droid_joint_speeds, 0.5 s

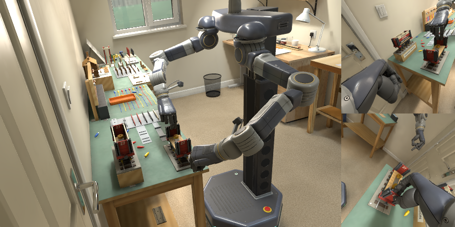R joints 15 72 -92 84 87 -50 -25, 425 106 124, 0 3 -100, 2 100 3, 1, tips 14 37 124, 24 53 126, 7 53 125, -10 43 56, -22 42 51. L joints 89 76 -96 61 135 -72 -68, 432 469 145, 2 -39 -92, -84 49 -23, 0, tips 21 -44 81, 17 -48 125, 6 -44 74, -10 -40 66, -22 -39 60. Torso joints 615. Base. Camera 692 1175 719, -22 -87 -43, -95 29 -11

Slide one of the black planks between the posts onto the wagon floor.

[0.00, 0.00, 0.00, 0.00, 0.00, 0.00, 0.00, 0.82, 0.000, -0.011, 0.000, -0.001, 0.018, 0.000, 0.000, 0.019, 0.000, 0.000, -0.002, 0.006, 0.001, -0.006, 0.010, 0.00, 0.00, 0.00, 0.00, 0.00, 0.00, 0.00, 1.00, 0.000, 0.000, 0.000, 0.000, 0.000, 0.000, 0.000, 0.000, 0.000, 0.000, 0.000, 0.000, 0.000, 0.000, 0.000, 0.000, 0.000, 0.000, 0.000]
